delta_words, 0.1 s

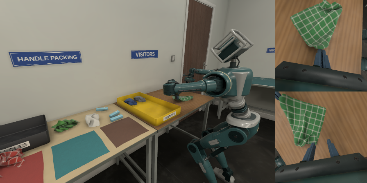R 561 410 1392, -29 95 -11, -34 0 94, 39. L 394 456 1186, 40 86 31, 61 0 -80, 2. Base. Camera 1287, -1 30 95, 100 2 0

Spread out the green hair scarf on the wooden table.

R left 21 up 2 away 8 tipaway 1 cw 7 tipright 3 close 1 L right 0 open 3
